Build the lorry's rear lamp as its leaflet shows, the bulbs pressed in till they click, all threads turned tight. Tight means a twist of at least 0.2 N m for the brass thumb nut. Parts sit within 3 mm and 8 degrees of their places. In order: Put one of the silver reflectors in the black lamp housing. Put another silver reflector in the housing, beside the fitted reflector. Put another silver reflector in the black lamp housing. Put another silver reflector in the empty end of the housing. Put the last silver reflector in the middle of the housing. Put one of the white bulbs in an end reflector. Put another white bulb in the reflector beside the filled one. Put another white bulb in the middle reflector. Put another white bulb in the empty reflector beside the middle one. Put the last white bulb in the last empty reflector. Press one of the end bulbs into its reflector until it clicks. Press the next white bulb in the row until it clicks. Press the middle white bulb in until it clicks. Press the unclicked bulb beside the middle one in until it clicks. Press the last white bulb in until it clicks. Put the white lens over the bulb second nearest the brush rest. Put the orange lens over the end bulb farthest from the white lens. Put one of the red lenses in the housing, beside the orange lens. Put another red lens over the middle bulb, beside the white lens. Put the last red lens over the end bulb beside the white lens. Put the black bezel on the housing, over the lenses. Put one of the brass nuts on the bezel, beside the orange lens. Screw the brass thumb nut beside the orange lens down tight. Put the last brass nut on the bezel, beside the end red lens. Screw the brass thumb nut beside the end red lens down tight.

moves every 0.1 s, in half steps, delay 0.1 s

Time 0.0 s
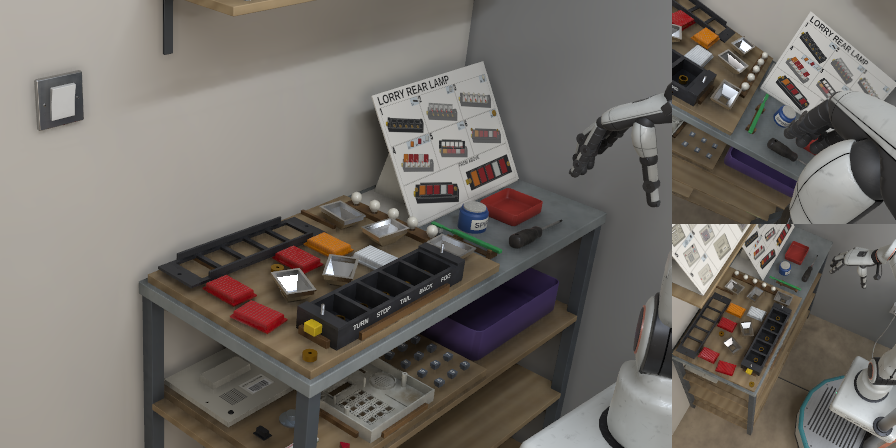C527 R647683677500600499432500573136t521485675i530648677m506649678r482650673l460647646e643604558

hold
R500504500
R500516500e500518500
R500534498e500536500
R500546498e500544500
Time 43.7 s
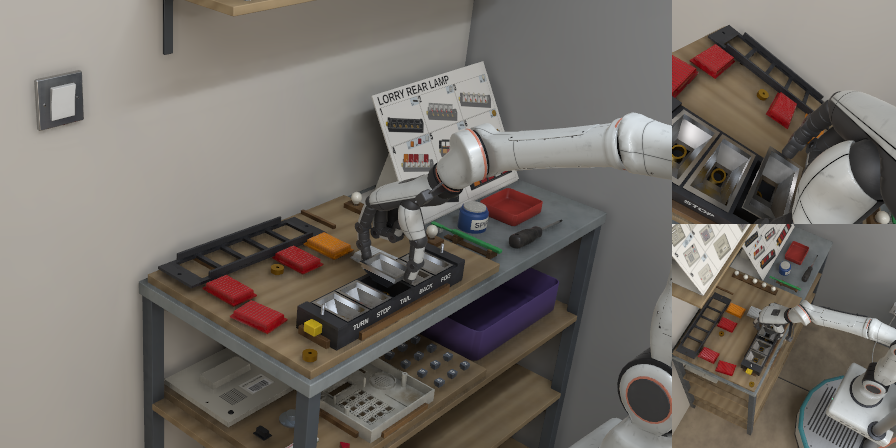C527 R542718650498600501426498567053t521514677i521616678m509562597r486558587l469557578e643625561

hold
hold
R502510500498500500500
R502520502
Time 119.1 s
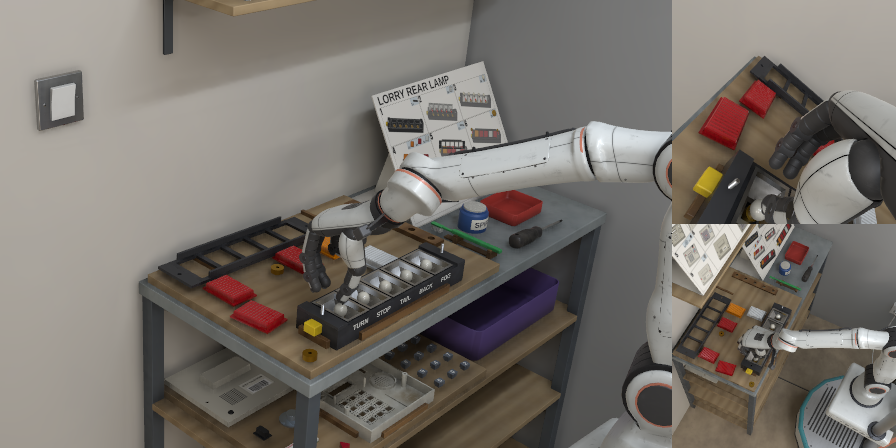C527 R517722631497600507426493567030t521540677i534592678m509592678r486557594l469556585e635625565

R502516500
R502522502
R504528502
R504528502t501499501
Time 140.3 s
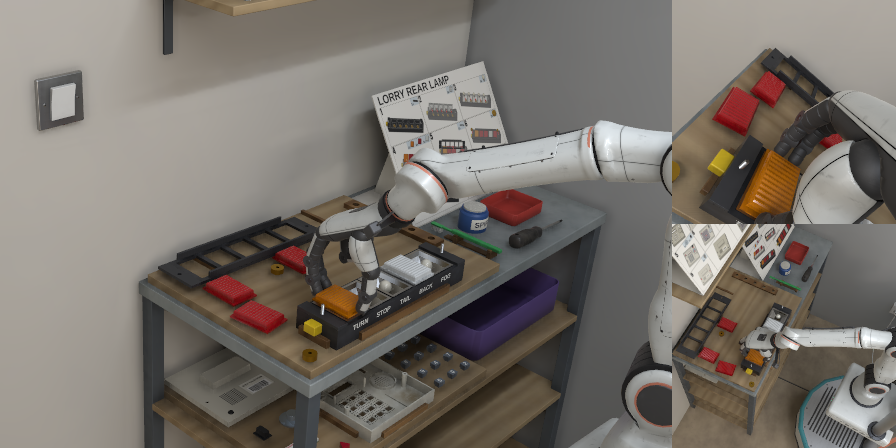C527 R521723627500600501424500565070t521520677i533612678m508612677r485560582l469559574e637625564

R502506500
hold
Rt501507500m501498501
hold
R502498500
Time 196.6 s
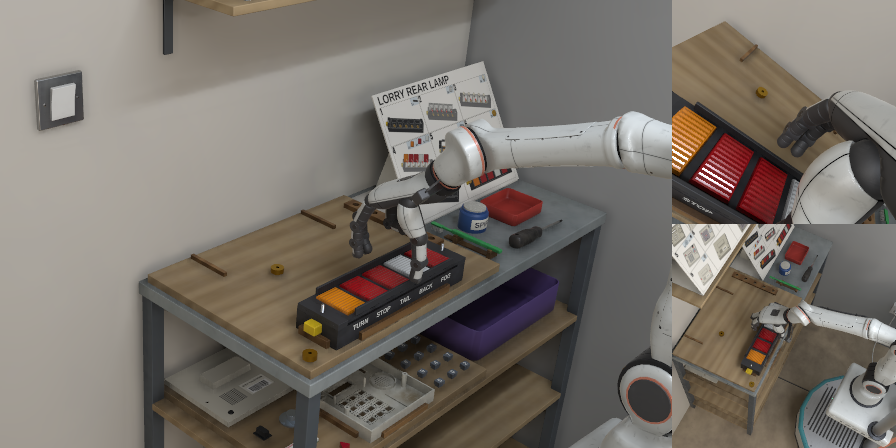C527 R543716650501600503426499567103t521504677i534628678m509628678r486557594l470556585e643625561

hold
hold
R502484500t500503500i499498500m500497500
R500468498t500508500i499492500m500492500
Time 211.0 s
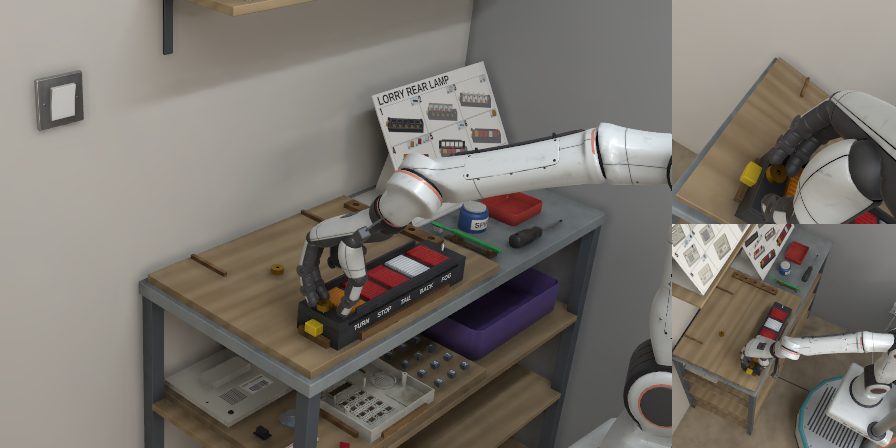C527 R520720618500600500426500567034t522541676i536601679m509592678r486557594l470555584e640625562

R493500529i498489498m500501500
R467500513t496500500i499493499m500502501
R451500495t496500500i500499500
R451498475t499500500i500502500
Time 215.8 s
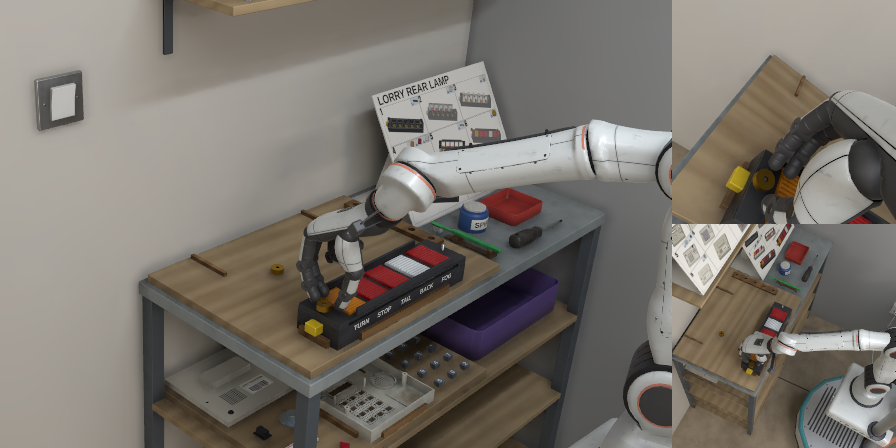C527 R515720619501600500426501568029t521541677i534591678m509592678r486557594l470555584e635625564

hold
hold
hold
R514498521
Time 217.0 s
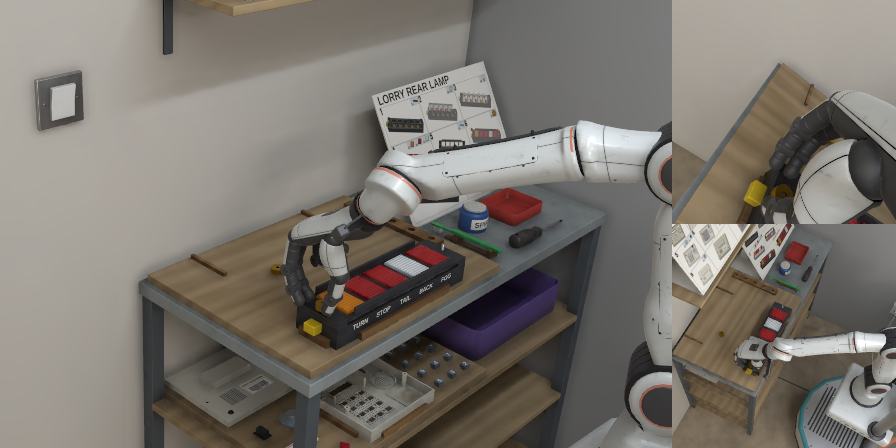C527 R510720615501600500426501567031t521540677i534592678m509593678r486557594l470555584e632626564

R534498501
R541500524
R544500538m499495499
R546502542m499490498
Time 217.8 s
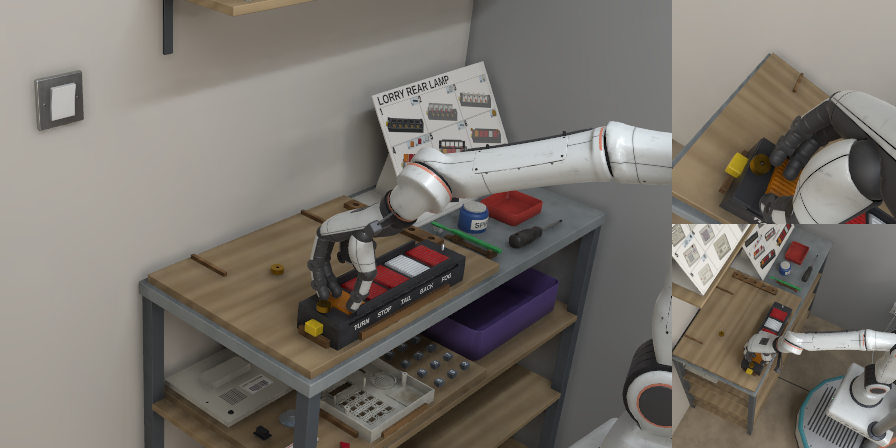C527 R521719621499600500426500567030t525540677i534594678m509589677r486557594l470555584e640625562

R449502495t494501500i500501500
R449498475t499500500
R462498464
R481496452t504504499
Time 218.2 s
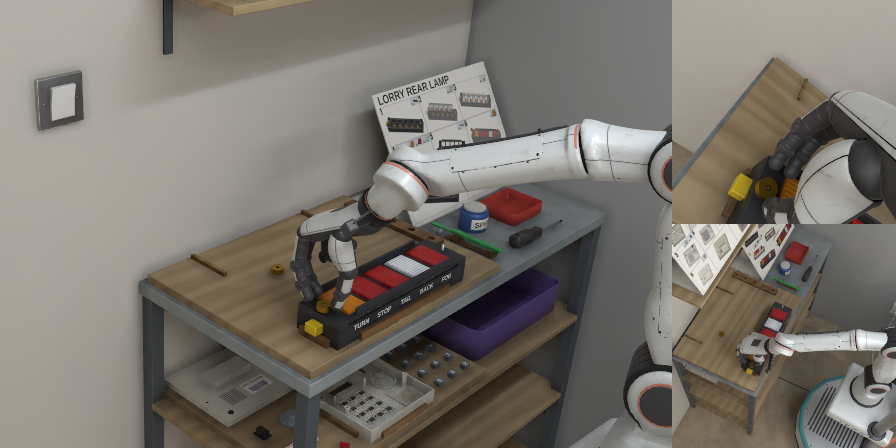C527 R512720619501600500426501567035t518536677i533592678m509592677r486557594l470555584e631626565

R501500446t504505499
R521498468t501502500
R534498499
R541500524t499500500m500499500
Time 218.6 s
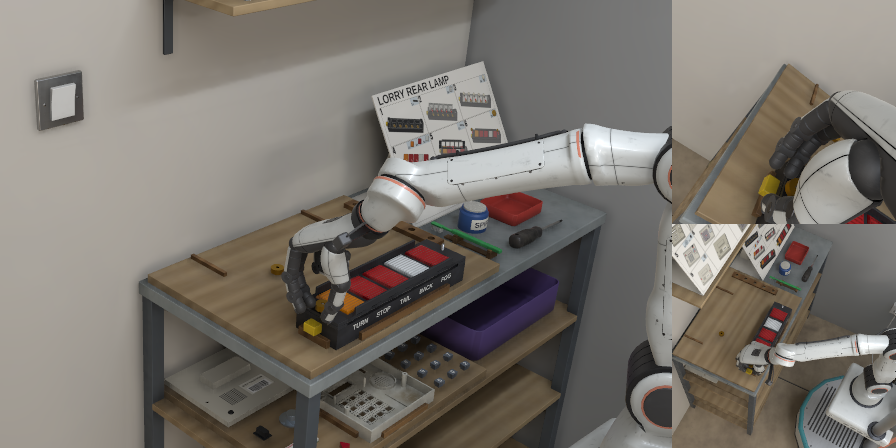C527 R512720611500600501426500567031t522541677i533592678m509595678r486557594l470555584e636625563

R544500540m499495499
R549504543m499490498
R544504540m499491498
R524506538i498493499m500499500
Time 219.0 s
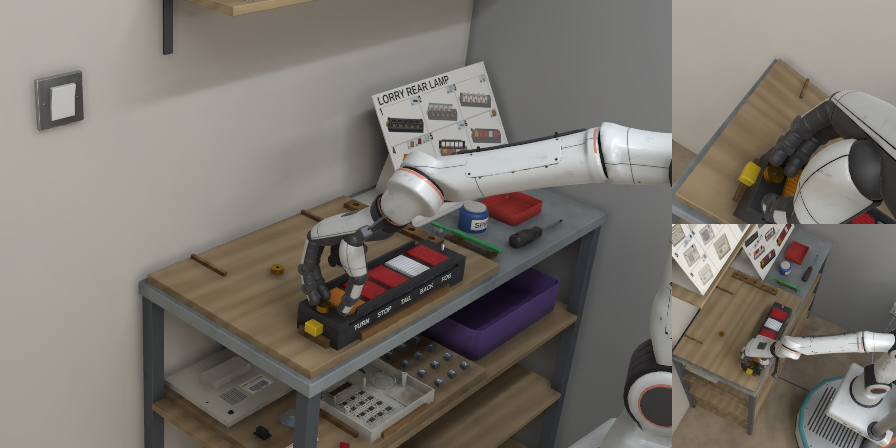C527 R519719617499600500425499566033t521541677i535598679m509592678r486557594l470555584e640625562

R495506531i499492498m500502500
R467504513i500496499
R451500495t495500500i501500500
R449498475t499500500i500501501
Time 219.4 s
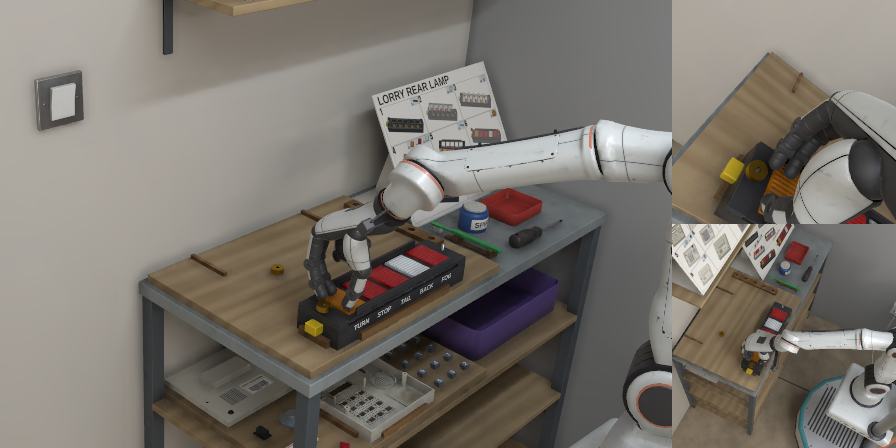C527 R518720623500600499426501567029t522541677i534590677m509592677r486557594l470555584e636625564

R462498464
R481498450t504504499i500501500
R501500446t504505499
R521498470t501501500
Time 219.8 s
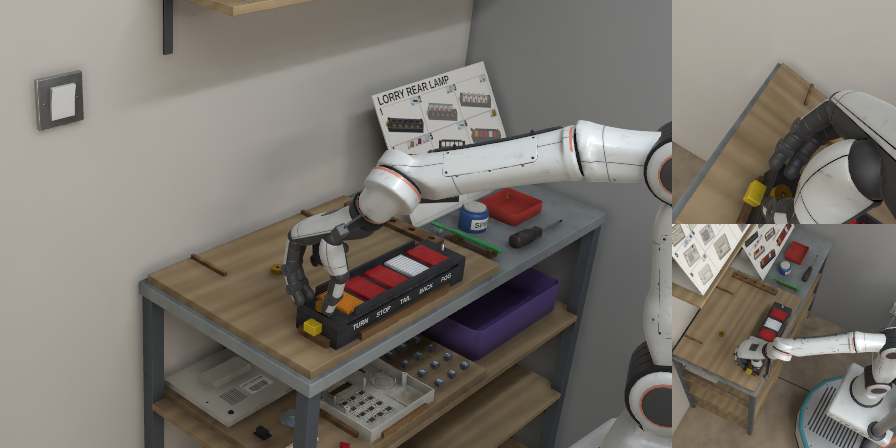C527 R510720613501600500426501567030t521541676i534592678m509592677r486557594l470555584e633625564

R534498501
R541500524m500499500
R544502538
R548504541m499491498
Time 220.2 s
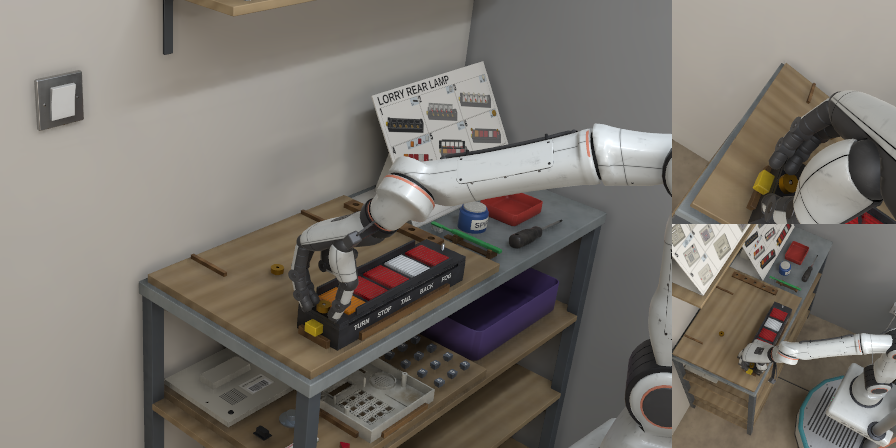C527 R514719613500600501425499566034t522541677i534592678m510599679r486557594l470555584e637625562

R542504540m499491498
R524506538i498494499m500498500
R495508531i498494499m500501500
R467504515t496500500i499497500
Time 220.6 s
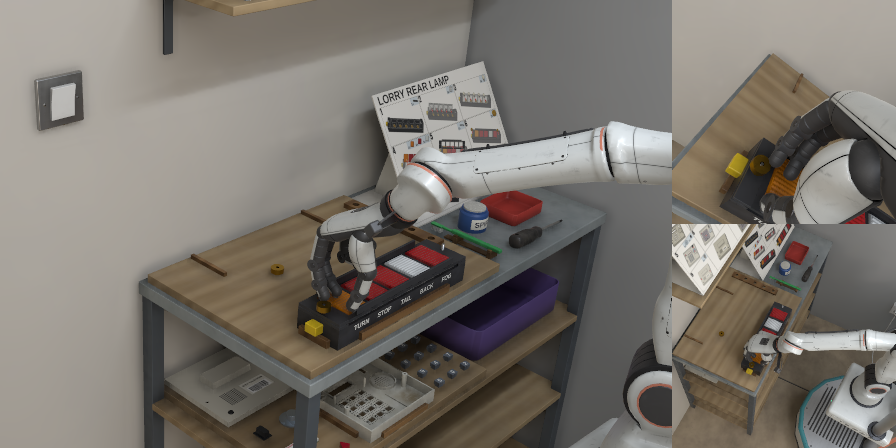C527 R521719621499600500426500567029t525541677i534593678m509590677r486557594l470555584e640625562

R451500497i500500501m500502500
R449498475
R462500462i500501500
R481498450t504503499
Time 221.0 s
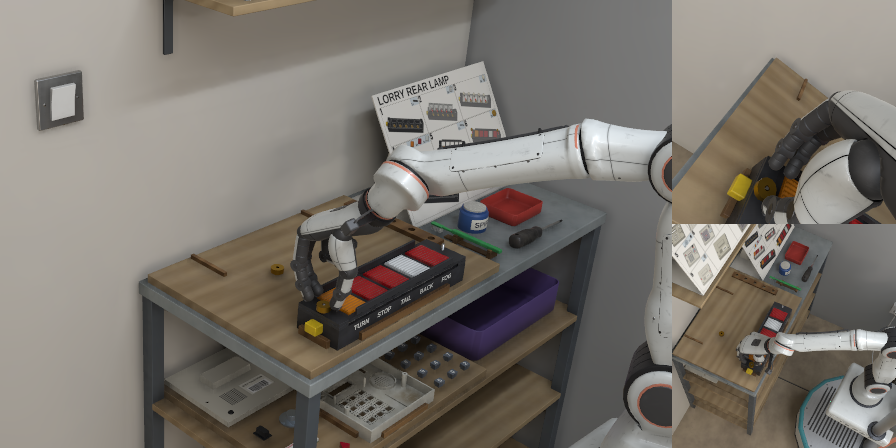C527 R513720620501600500426501567033t518538677i533591679m509592678r486557594l470555584e632626565

R501500446t505506499
R521498470t501502500
R534498501t500500501
R539500524t500499500
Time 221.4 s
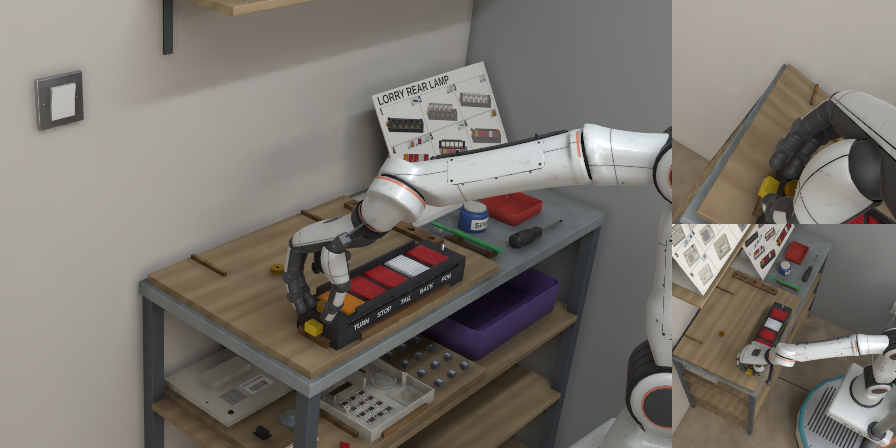C527 R511720611501600501426500567029t522542676i533592678m509593678r486557594l470555584e634625563

R544502540m499496500
R548508541
R542508540m499494499
R524510540i500499500m500499500
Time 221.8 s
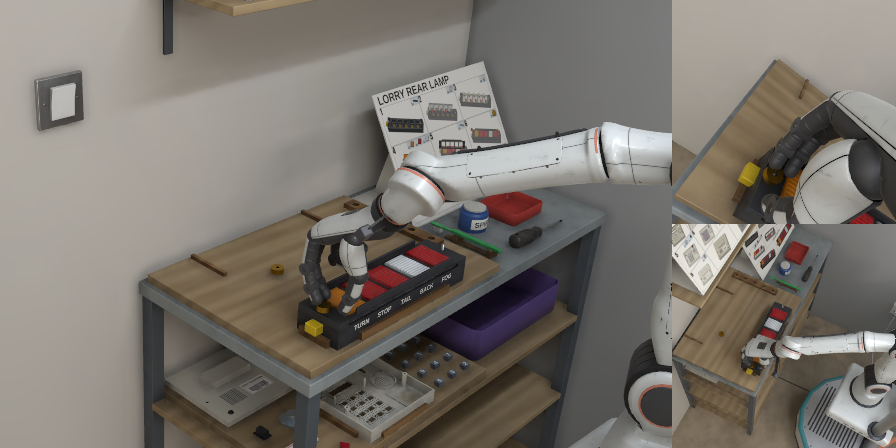C527 R518718617499600500425499566031t522541676i534593678m509593678r486557594l470555584e640625562

R499512532
R479504514t496500500m500501500
R474500497t494501500
R474496477t498501500
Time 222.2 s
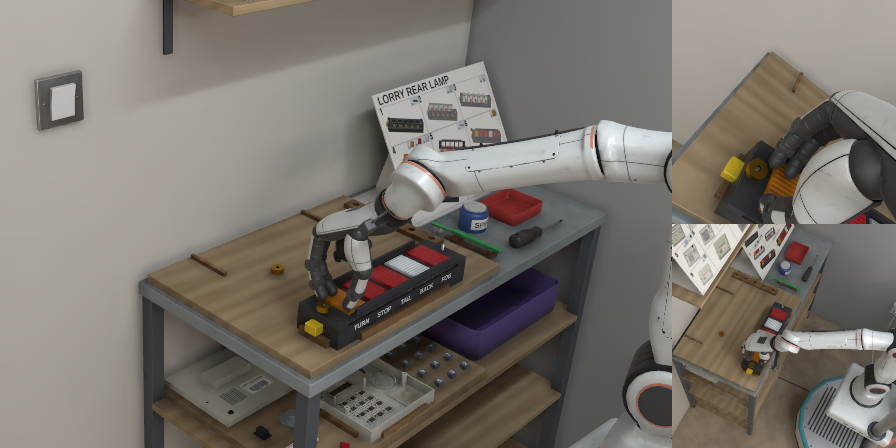C527 R519720623500600499426501567030t523540676i534592678m509591678r486557594l470555584e637625563

R481498468
R490498479t501500500
hold
hold
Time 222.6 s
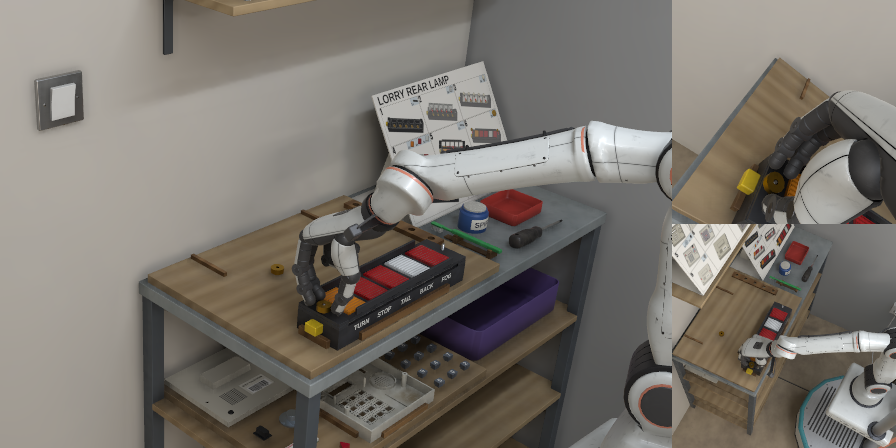C527 R514720618501600500426501567030t521541676i534592678m509592678r486557594l470555584e635625564

hold
R502498500500484500500
R502500500500468500500
R502500502498462500500
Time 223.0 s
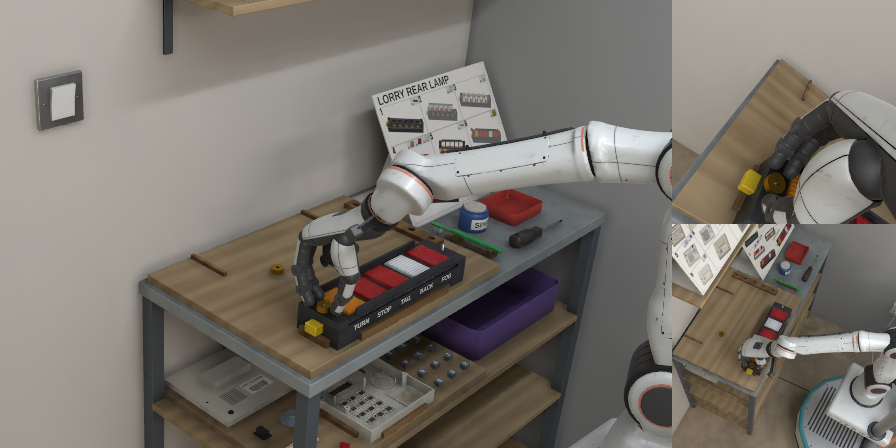C527 R514720617501600500423501563030t521541677i534592678m509592678r486557594l470555584e635625564

R502500502498464502500
R502500502500462502500
R504500502500462502500
R502500502498462500500
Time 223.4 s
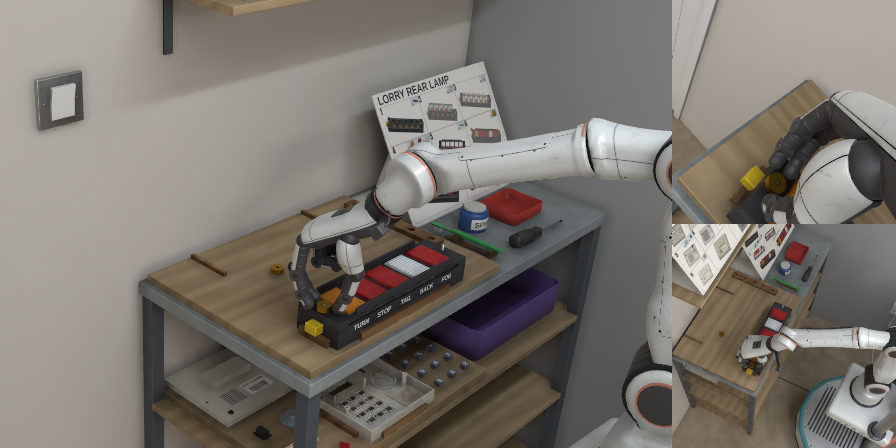C527 R514721618501600500408501539030t521541677i534592678m509592678r486557594l470555584e635625565

R502502502498464500500
R502502502498462500500
R502500502498466502500
R502500502498478502500
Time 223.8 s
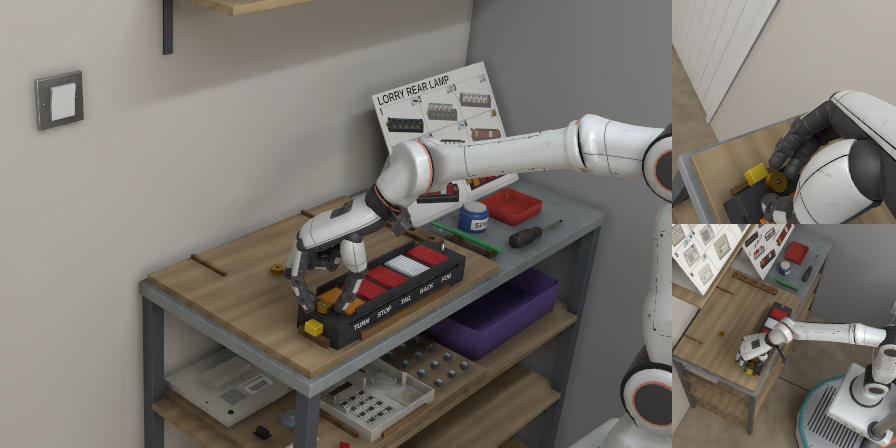C527 R515721618501600501401501511029t522541676i534592678m509592678r486557594l470555584e632626567

Rt498499500
hold
Rt497498501
hold
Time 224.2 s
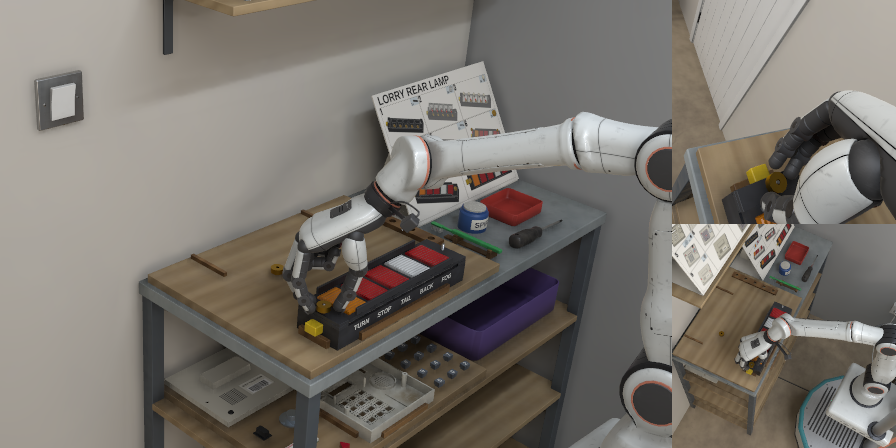C527 R514721618500600500400500502028t523542677i534592678m509592678r486557594l470555584e631626569

R502502500t497497501
Rt496497500
R504502502t496496500
R504502502
R504502502500500500500
Rt496495501
Rt497497501i500498500m500499500
Rt498504501i500492500m500493500
Rt499510500i500489500m500488500
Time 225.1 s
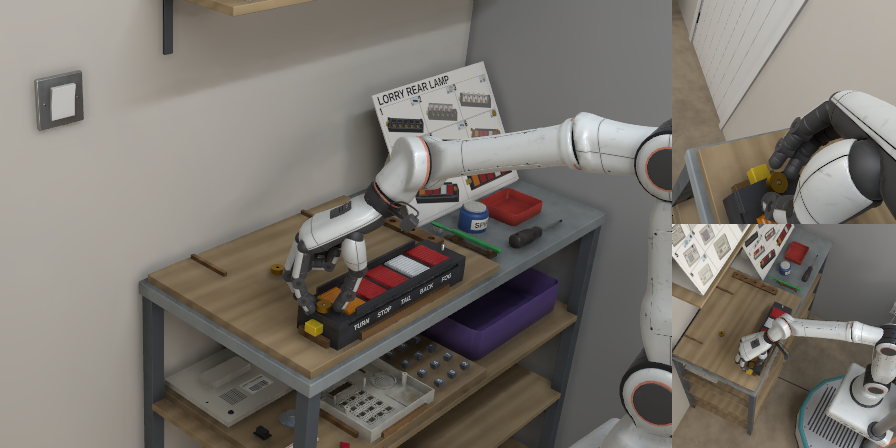C527 R514721618501600500400501502028t522543676i534592678m509592678r486557594l470555584e631626569

Rt500506499i499496499m500497499r500500499
Rt501515495i498493497m500495497r500500496l500501497
Rt503526490i497488495m500490494l501500496
Rt503530488i497484494m499487494r500500496l501501496
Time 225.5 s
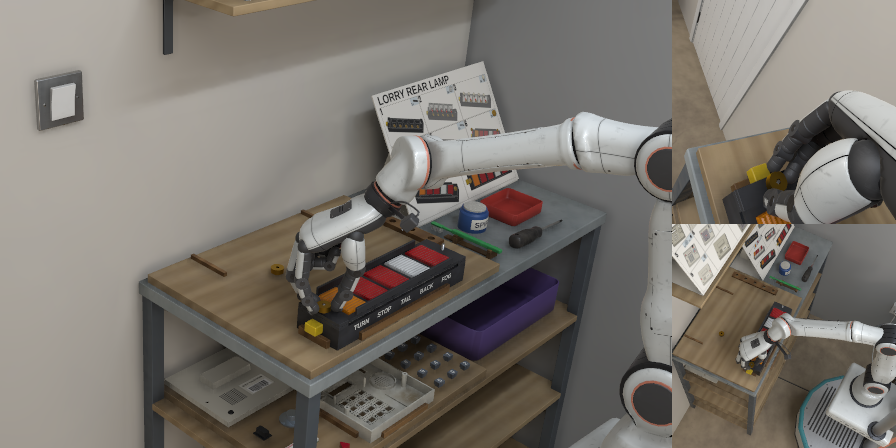C527 R515721618501600500400501502017t522548676i534586678m509585677r486557593l470556583e631626569

Rt503530489i497482494m499485494r500500496l501501496
Rr500500496
Rm500486494r500501496l500501497
Rt504530488r500501496l500501497
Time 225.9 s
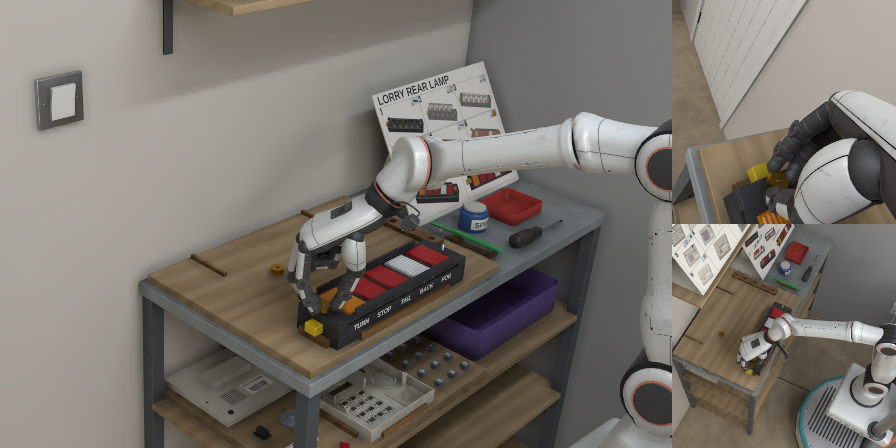C527 R515721618501600500400501502013t521550676i534585678m508584677r486557587l470557578e631626569

hold
R502500500500502500500r500501496l500501497
R502498500500514500500
R502498500500528500500
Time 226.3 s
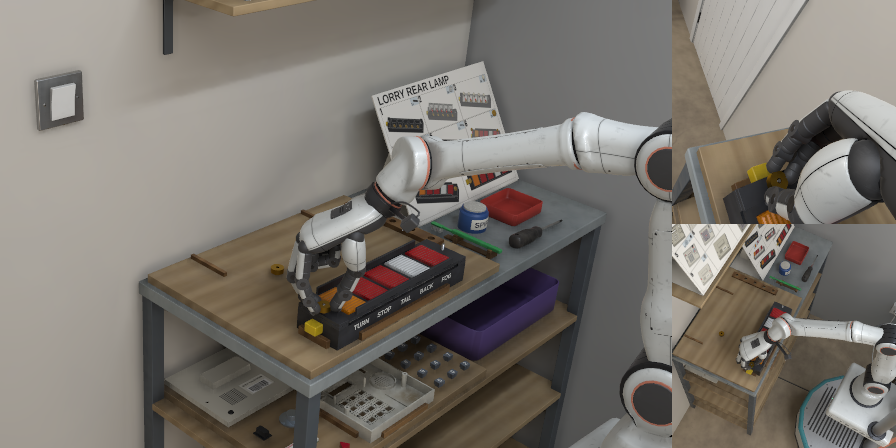C527 R515721618501600499400501502013t521550676i535585678m509584677r486558583l470558575e631626569

R502498500500534500500t504528490i496485495m499487494r499502498l500501499
R502498500502536500500t504525491i497487495m499488495l500501499
R502498500502536500500t504520493i497489496m500490496r499502499
R504498500502536500500r500502499
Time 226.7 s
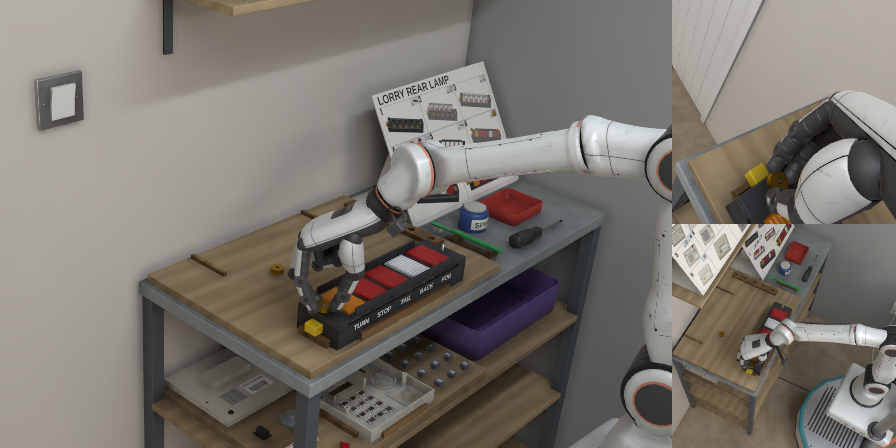C527 R515721617501600499403501525014t519550676i534585678m508585677r486559580l469560572e634625566

R504498500500536500500t506521493
R502498500500536500500m499489495
R502498500500536500500t507524492i497487496m499487495
R504498500502536500500t509527490i497485495m499485493
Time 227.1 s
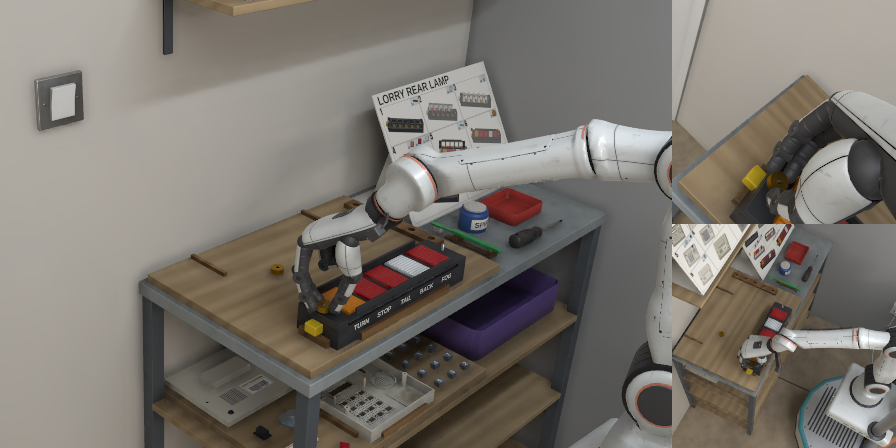C527 R515721617500600499415501553015t517549676i534585678m509586678r486561579l469560572e635625564

R504498500502538498500t511531488i497484494m499483492
R502498500500538498500
R502498498500536498500i496484494m499485493
R500498498500536498500t512530488
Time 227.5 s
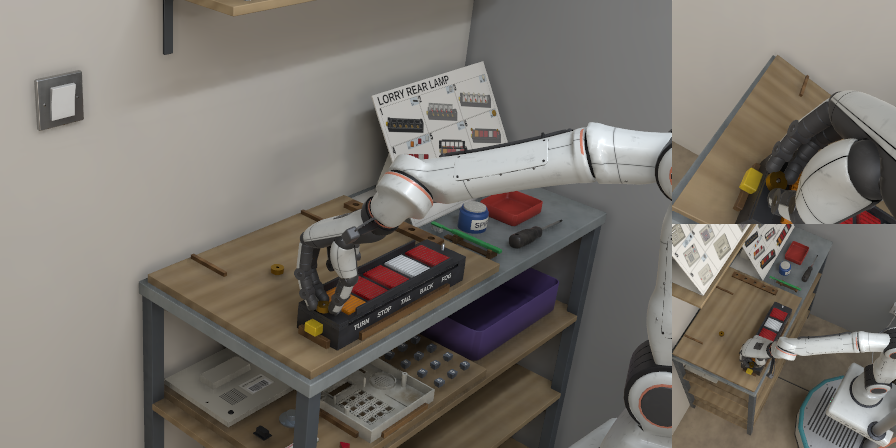C527 R515721618500600499430501572012t517550676i536584678m509583676r486561579l469560572e635625564

R500498498500538498500
R500498498502534500500
R500496500502522500500t514530489i495484494
hold
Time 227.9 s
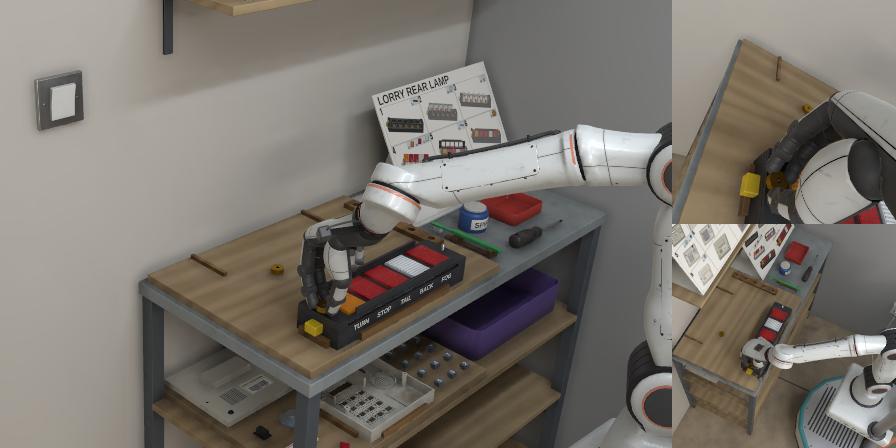C527 R515721617500600500453500588012t520551675i535584678m508584677r486561579l469560572e630626564

R502498500
hold
Rt506524491i496486495m500489495
R502498500500498500500t502509497i499495498m500496498
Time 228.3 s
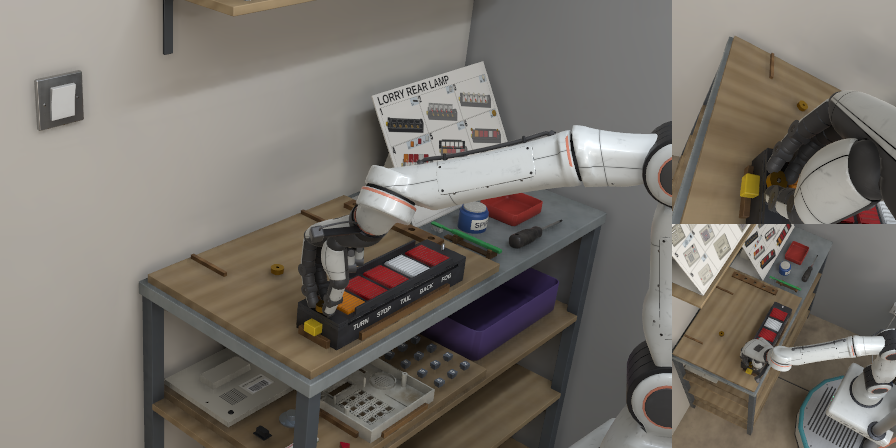C527 R514721617500600500454500589012t522551676i535585678m508584677r486561579l469560572e630626564

R504498500500492500500t500499500i501500500m500501500
R504498502500484500500t500499500i500501500
R502498502498478500500t500498500i499501500m500501500
R504498500498474500500t500498500i499502500m500502500
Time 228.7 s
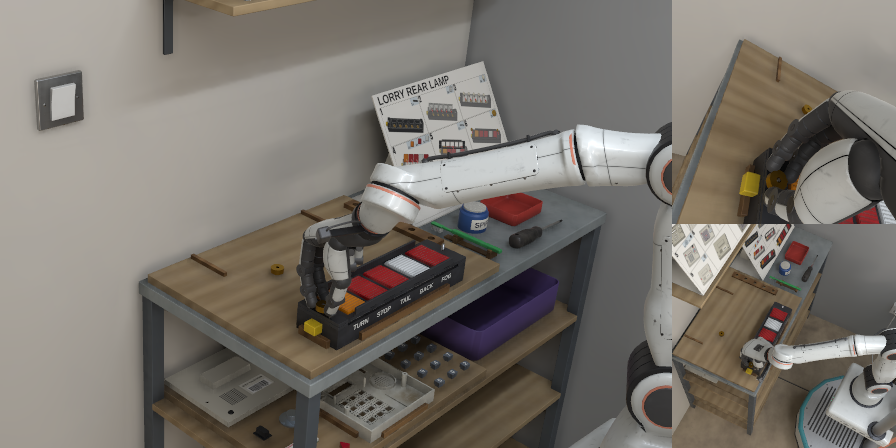C527 R514721617500600500446500584016t522549676i535587678m508586677r486561579l469560572e631626564

R504496500500468500500t500495500i500504500m500505500r500499501l500499501
R504494502500464500500t500495500i499504499m501506500r500498506l501497504
R502494502500464502500m501505500r500498505l502496506
R502494502498466502500t500498501i499501500m500502501r500498509l501498507
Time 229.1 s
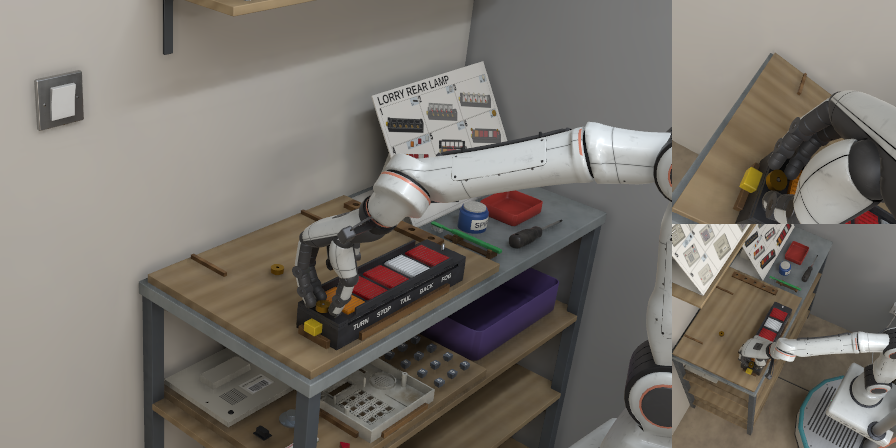C527 R515721617502600500427501568027t522544676i534591678m509592677r486559583l469557575e634625564

R502496502498466502500m500499501l500499504
R502498502500466502500i500499500m500498500r500499506l500500502
R504498502500466500500i500499500l500500502
R504498502498466500500m500499500r500500503l501500502
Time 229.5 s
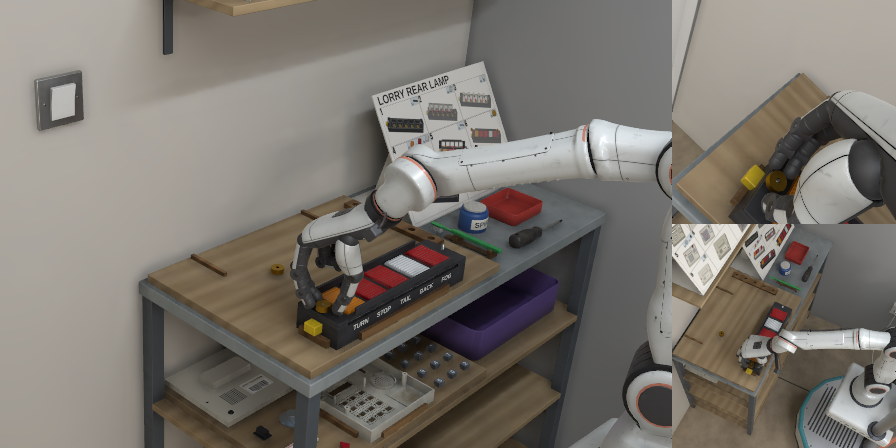C527 R515720617502600501410501544028t522542677i534591678m509592678r486557592l469556581e635625564

R502500502498464502500l501500503
R502500502498464502500
R502500502498466500500l500500502
R502502502498466500500
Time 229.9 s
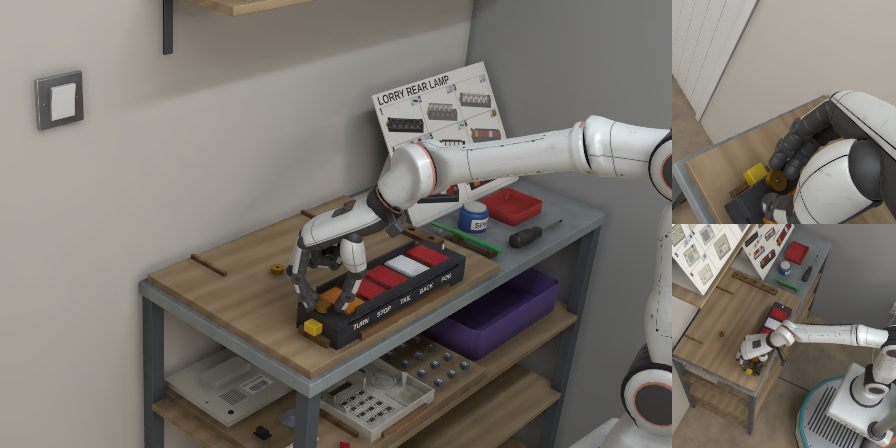C527 R515721618501600501402501521028t522542677i534591678m509591678r486557594l470556584e634625566

R500502502498466500500
R500502500498478500500t499499500
Rt498499500
R504500500
